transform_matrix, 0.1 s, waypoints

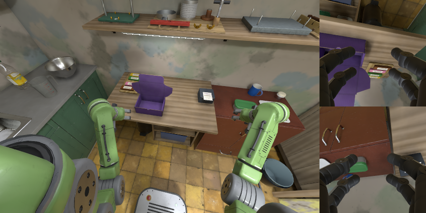R 581 -364 215, 52 -11 -85, 22 98 0, 43, tips 18 -30 147, 18 29 147, -18 29 147, -18 -30 147. L 462 315 214, 52 12 -85, -22 98 0, 53, tips 18 35 147, 18 -34 147, -18 -34 147, -18 35 147. Base. Camera 107 15 784, 63 13 -77, 20 -98 0
right matrix: -0.828 0.215 0.518 0.581 0.183 0.977 -0.114 -0.364 -0.530 0.001 -0.848 0.215; gripper: 0.043; thumb: 0.018 -0.030 0.147; index: 0.018 0.029 0.147; middle: -0.018 0.029 0.147; ring: -0.018 -0.030 0.147
left matrix: -0.827 -0.218 0.519 0.462 -0.185 0.976 0.116 0.315 -0.532 0.000 -0.847 0.214; gripper: 0.053; thumb: 0.018 0.035 0.147; index: 0.018 -0.034 0.147; middle: -0.018 -0.034 0.147; ring: -0.018 0.035 0.147
base: 0.000 0.000 0.000

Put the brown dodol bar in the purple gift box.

right matrix: -0.828 0.213 0.519 0.581 0.182 0.977 -0.112 -0.364 -0.531 0.001 -0.848 0.214; gripper: 0.044; index: 0.018 0.030 0.147; middle: -0.018 0.030 0.147; ring: -0.018 -0.029 0.147
left matrix: -0.827 -0.218 0.519 0.462 -0.185 0.976 0.115 0.315 -0.532 0.000 -0.847 0.214; gripper: 0.054; thumb: 0.018 0.034 0.146; index: 0.018 -0.035 0.147; middle: -0.018 -0.035 0.147
base: 0.017 0.053 -0.043
